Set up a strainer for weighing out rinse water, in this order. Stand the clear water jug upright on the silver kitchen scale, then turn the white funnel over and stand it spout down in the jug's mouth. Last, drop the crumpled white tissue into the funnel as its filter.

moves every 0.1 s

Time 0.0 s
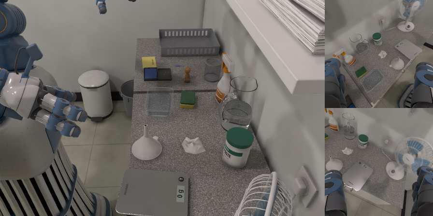C539 R453582355583553516535473410114t500428616i515570617m485570617e351508372 L463573486565556450434510425114t500572616i515429617m485429617e357510509

hold
R500502500 L500502500
R500507500e500507500 L500507500e500507500
R500513500e499515501 L500513500e499515500
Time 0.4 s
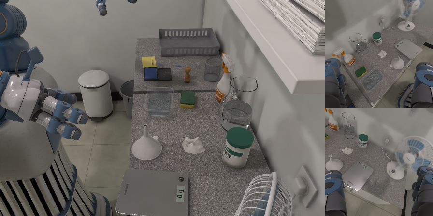C539 R453584355583553516535473410114t500428616i515570617m485570617e351509372 L463576486565557450434510425114t500572616i515429617m485429617e358511510

R500519500e500520500 L500519500e500520500
R500524500e502520498 L500524500e502520500
R500525500e502521498 L500525500e502520500
R500523500e501521499 L500523500e500521501
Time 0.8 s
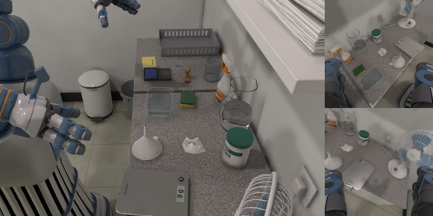C539 R454595355583553516535473410114t500428616i515570617m485570617e352518372 L463586486565556450434510425114t500572616i515429617m485429617e358520510

R499521500e500521500 L499520500e499521501
R499519500e499520500 L499519500e499520500
R500519500e500520500 L500519500e500520499
R500520500e500520500 L500521500e501520500
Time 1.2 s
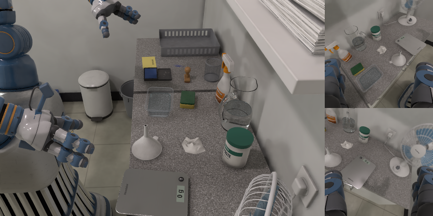C539 R453604355583553516535473410114t500428616i515570617m485570617e352527371 L463595486565556450434510425114t500572616i515429617m485429617e358529510

R500520500e500520500 L500520500e500520500
R500519500e499520501 L500518500e499520500
R500519500e500521501 L500519500e499521500
R500519500e499521501 L500519500e499521500
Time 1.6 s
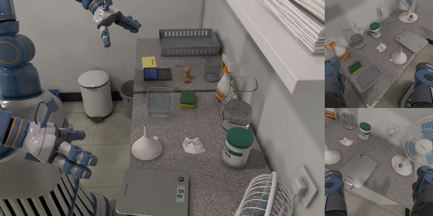C539 R453613355583553516535473410114t500428616i515570617m485570617e352536372 L463604486565556450434510425114t500572616i515429617m485429617e358538510

R500515500e497521503 L500515500e497521499
R500508500e497514503 L500508500e497514499
R499502500
hold
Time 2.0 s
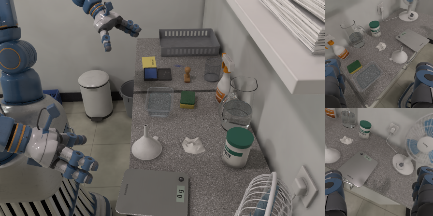C539 R453615355583553516535473410114t500428616i515570617m485570617e351542373 L463607486566556450434510425114t500572616i515429617m485429617e357544509

hold
hold
hold
L505502499500499500500
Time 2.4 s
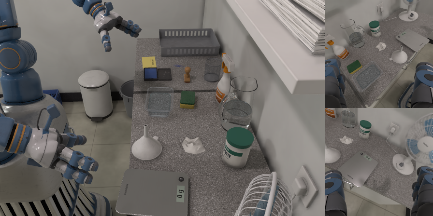C539 R453616355583553516535473410114t500428616i515570617m485570617e351542373 L463607486566556450434510425114t500572616i515429617m485429617e357544510

L512505498499498500500
L523508496499496499500
L533511495499494499500
L541512493499492499500
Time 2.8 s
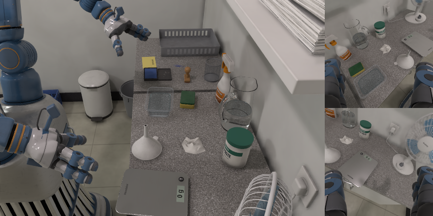C539 R453616355583553516535473410114t500428616i515570617m485570617e351542373 L475611484569555454440509421114t500572616i515429617m485429617e367544510

L547512491498491499500
L550511491498491499500
L551510491498490498500
L551508491498490498500
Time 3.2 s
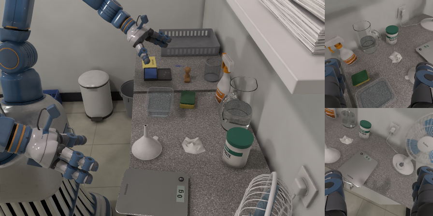C539 R453616355583553516535473410114t500428616i515570617m485570617e351542373 L497616479576553462452507413114t500572616i515429617m485429617e388546508

L550507492498490498500
L551506491498491498500
L551506490498491499500
L552506490498490498500
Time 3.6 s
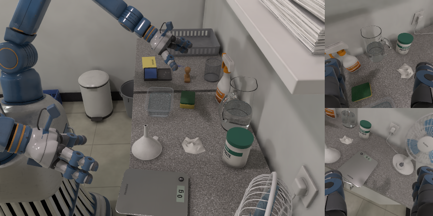C539 R453616355583553516535473410114t500428616i515570617m485570617e351542373 L519620475581551471464505407114t500572616i515429617m485429617e406552502

L551506490498490498500
L551506489498491498500
L551509489498490498500
L550511488498490498500
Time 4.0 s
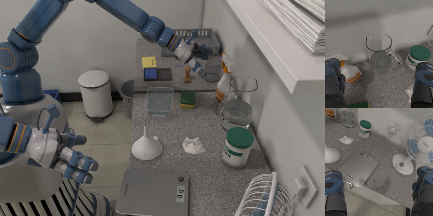C539 R453616355583553516535473410114t500428616i515570617m485570617e351542373 L541624470585549482478503403114t500572616i515429617m485429617e423562489

L548512485498491498500
L542513487498492498500
L535513489499493498500
L525509492499494499500
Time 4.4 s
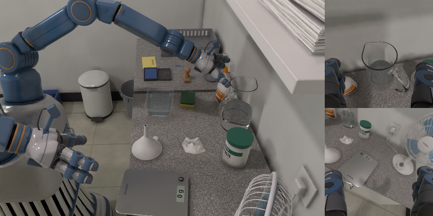C539 R453616355583553516535473410114t500428616i515570617m485570617e351542373 L556630464588547490488501401114t500572616i515429617m485429617e437577479

L516505494499496499500
L508502498
L502500500
hold
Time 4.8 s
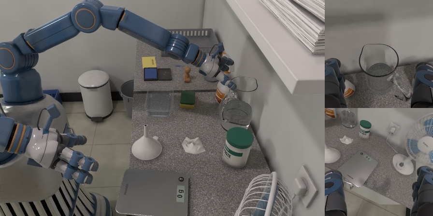C539 R453616355583553516535473410114t500428616i515570617m485570617e351542373 L561631463588546492491500400114t500572616i515429617m485429617e440583477

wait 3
L500499500
L500498500
hold
hold
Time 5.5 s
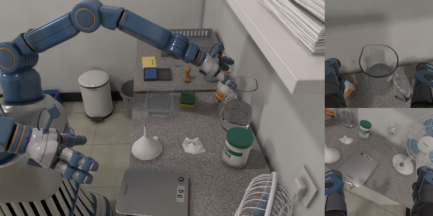C539 R453616355583553516535473410114t500428616i515570617m485570617e351542372 L561631463588546492491500400114t500572616i515429617m485429617e440582477

hold
L502503500
L504507500
L508512500
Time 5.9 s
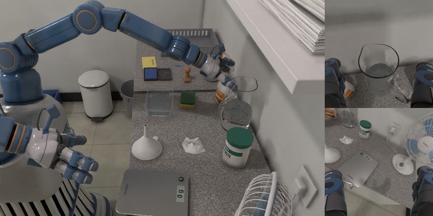C539 R453616355583553516535473410114t500428616i515570617m485570617e351542373 L562633463588546492491500400114t500572616i515429617m485429617e440584477

L512515499500500501500
L514517498
L514517499
L513515499500500500500
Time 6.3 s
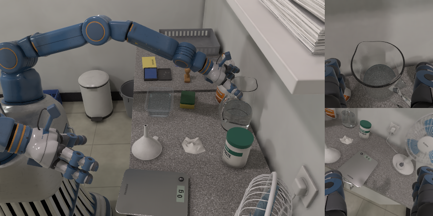C539 R453616355583553516535473410114t500428616i515570617m485570617e351542373 L568640462588547492491500400114t500572616i515429617m485429617e445596479

L512512500
L510510500
L507508499
L505505500
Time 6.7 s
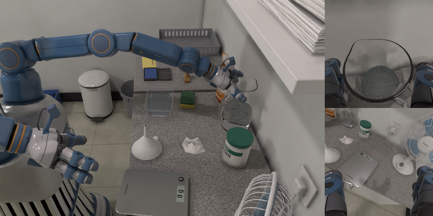C539 R454616355583553516535473410114t500428616i515570617m485570617e351542373 L572645462588548492491500400114t500572616i515429617m485429617e448609478

L503502500
L501501500
hold
L500500500
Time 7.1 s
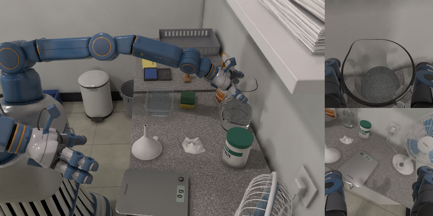C539 R453616355583553516535473410114t500428616i515570617m485570617e351542372 L573645462588547492491500400114t500572616i515429617m485429617e449612478

hold
hold
Lt500498500i500503500m500503500
Lt500495500i500505500m500505500
Lt500495500i500505500m500505500
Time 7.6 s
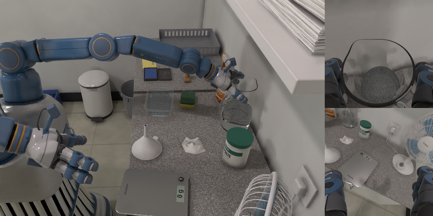C539 R453616355583553516535473410114t500428616i515570617m485570617e351542372 L573645462588547492491500400114t500570616i515432618m485432618e449612477

Lt500495500i500504500m500504500
Lt500496500i500504500m500504500
Lt500495500i500504500m500504500
Lt500496500i500504500m500504500
Lt500496500i500504500m500504500
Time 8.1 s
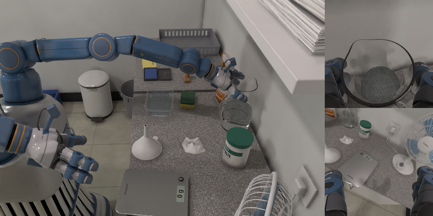C539 R453616355583553516535473410114t500428616i515570617m485570617e351542372 L573645462588547492491500400101t500563616i515439618m485439618e449612477

Lt500496500i500504500m500504500
Lt500496500i500504500m500504500
Lt500496500i500499500m500504500
Lt500501500m500504500
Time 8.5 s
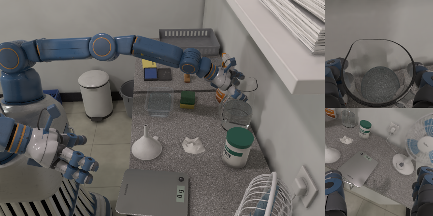C539 R454616355583553516535473410114t500428616i515570617m485570617e351542372 L573645462588547492491500400095t500559616i515440618m485442618e449612477

Lt500501500i500500499m500499500
Lt500494501i500507501m500504501
Lt500485501i500513501m500510501
Lt500479500i500517502m500516501
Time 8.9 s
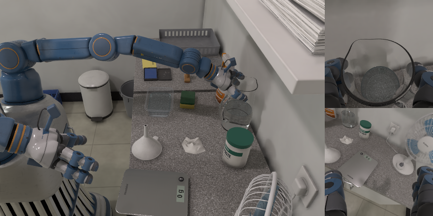C539 R454616355583553516535473410114t500428616i515570617m485570617e351542372 L573645462588547492491500400093t500558617i515441617m485443618e449612477

hold
L499498499i500517501m500516500
L498496500
L498493500i500518501
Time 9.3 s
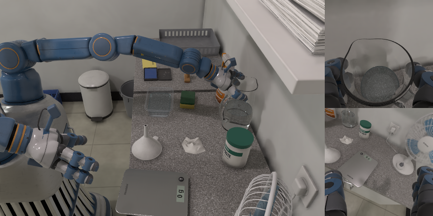C539 R454616355583553516535473410114t500428616i515570617m485570617e351542372 L573645462588547492491500400091t500556616i515441618m485444618e449612478

L498490500
L497487500
L497484500
L497482500
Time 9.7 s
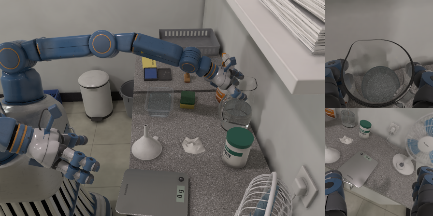C539 R454616355583554516535473410114t500428616i515570617m485570617e351542373 L572644462587548493491500400091t500557616i513441617m482444618e448609478

L497485500
L497487500
hold
hold
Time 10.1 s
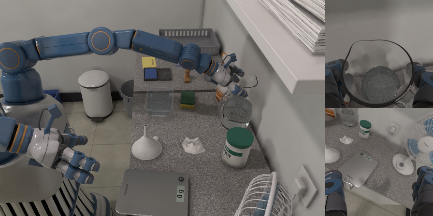C539 R454616355583554516535473410114t500428616i515570617m485570617e351542373 L572641462588548493491500400091t500557616i512441617m482444618e448607479

hold
hold
hold
L497493499
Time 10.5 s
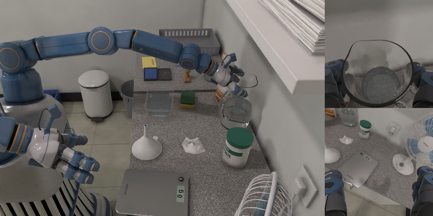C539 R454616355583554516535473410114t500428616i515570617m485570617e351542373 L572641462588548493491500400091t500557616i512441617m482444618e448607479

L496492499
hold
hold
L498494500
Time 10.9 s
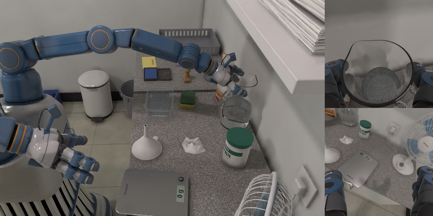C539 R454616355583554516535473410114t500428616i515570617m485570617e351542373 L572640462588548493491500400091t500557616i512441617m482444618e448605479

hold
L497493500
L495490499499501500500t500481500i504517501m504514500
L492485497499502500500
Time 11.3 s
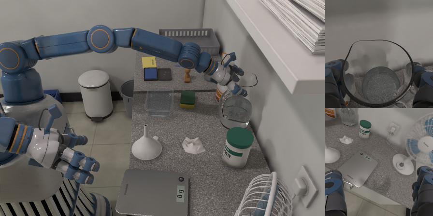C539 R454616355583554516535473410114t500428616i515570617m485570617e351542373 L571640462587548492491500400091t500557616i512441617m482444618e448605480

L488481495500504499500
L483478491500506499500e492467507
L477475487499507500500e488462508
L472474483499509500500i502517501m502515500e486460511
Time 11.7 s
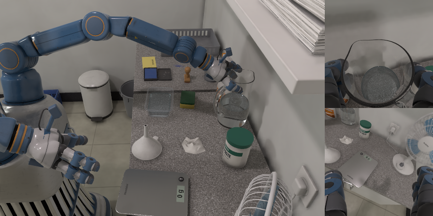C539 R454616355583554516535473410114t500428616i515570617m485570617e351543373 L565633458586548485483500401091t500557616i513441617m483444618e444592483

L468473479500510499500e484461512
L466475475500511499500e482464510
L464479472499511499500e483469508
L463483470499511500500
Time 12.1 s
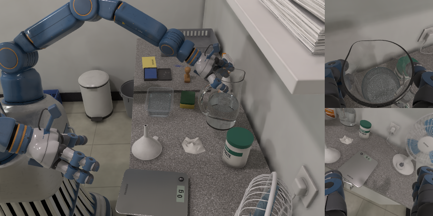C539 R454616355583554516535473410114t500428616i515570617m485570617e351542372 L552626448583548472468500405091t500557616i512441617m482444618e436577486

L463487468499511500500
L463489468499511499500
L463492468499511500500
L463493467500511500500
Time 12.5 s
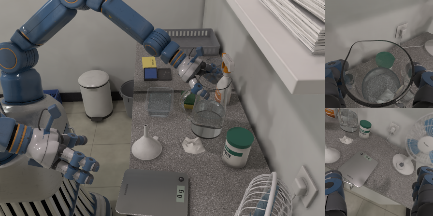C539 R454616355583554517535473410114t500428616i515570617m485570617e351542372 L538624436578548460454500411091t500557616i512441617m482444618e429568487

L464495467499511500500
L464497467499511500500
L464499467500512500500
L464500466500512499500e495494498
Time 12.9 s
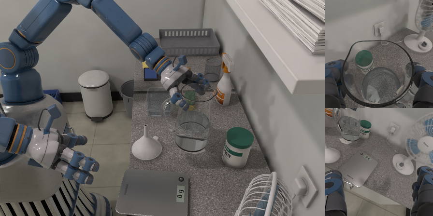C539 R454616355583553516535473410114t500428616i515570617m485570617e351542372 L521624420569548446438500421091t500557616i512441617m482444618e425563486

L465500467499511499500e495495495
L465502467499511500500e497497494
L466503466499511500500e499499494
L466505466499511500500e501500492
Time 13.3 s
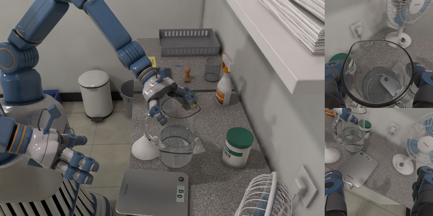C539 R454616355583553516535473410114t500428616i515570617m485570617e351542373 L507627405559547435426500433091t500557616i512441617m482444618e423561482

L467506467500511500500e502501491
L468507468500511500500e503502490
L471506471499510500500i505517501m504514500e504503490
L475506475499508500500e504504491
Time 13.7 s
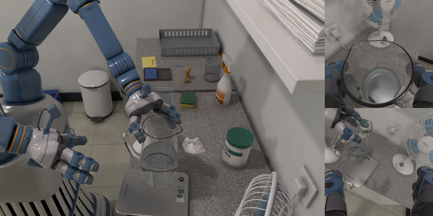C539 R454616355583553516535473410114t500428616i515570617m485570617e351542372 L494631391548547426416500446091t500557616i512441617m482445618e424562477

L480504480500507500500
L484502484500505500500
L489500490499503500500
L492499494499502500500
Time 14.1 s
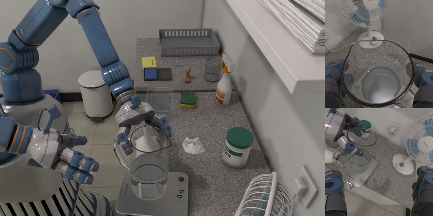C539 R454616355583553517535473410114t500428616i515570617m485570617e351542372 L488634383542547422412500452091t500557616i512441617m482444618e425563474

L495497498500502500500
hold
hold
hold
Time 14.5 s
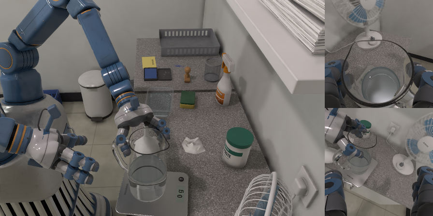C539 R454616355583553516535473410114t500428616i515570617m485570617e351542372 L487635382541547422411500454091t500557616i513441617m482444618e426564474

hold
L498496501
L498497501
hold
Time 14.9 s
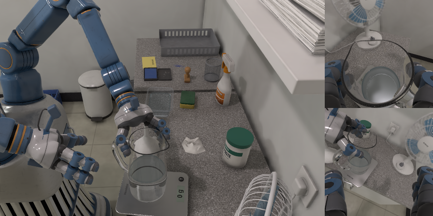C539 R454616355583553516535473410114t500428616i515570617m485570617e351542372 L487635382541547422411500454091t500557616i513441617m482444618e426564474

hold
hold
L498498501
L498500502
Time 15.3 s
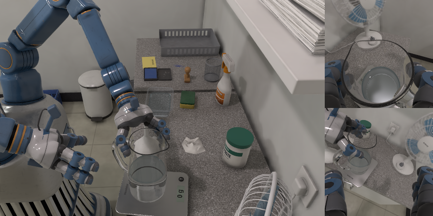C539 R454616355583553516535473410114t500428616i515570617m485570617e351542372 L487635382541547422411500454091t500557616i513441617m482444618e426564474

L497502502
L497504502
L497505501
L498505501499499500500
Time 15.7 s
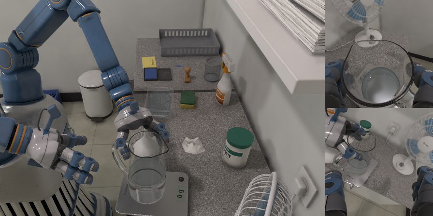C539 R454616355583553516535473410114t500428616i515570617m485570617e351542372 L486639383541547422411500454091t500557616i513441617m482444618e426564472

L498502502
L498500501
L498498501500500500500
hold
